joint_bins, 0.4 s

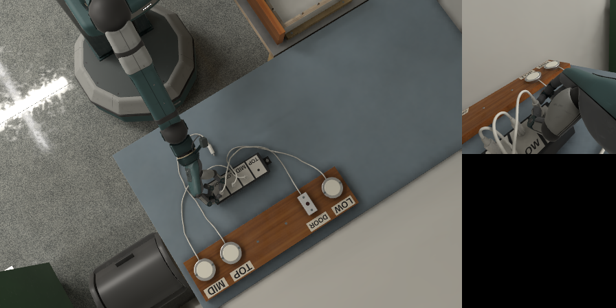R joints 5 43 94 -24 72, 804 -24 51, 71 52 -48, 59 -81 -1, 2, tips 18 34 107, 18 57 108, 7 45 62. Torso joints 469. Camera 898 -62 1394, -13 9 -99, 55 83 0

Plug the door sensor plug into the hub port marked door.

128 127 130 125 127 0 128 129 127 128 127 128 128 128 128 128
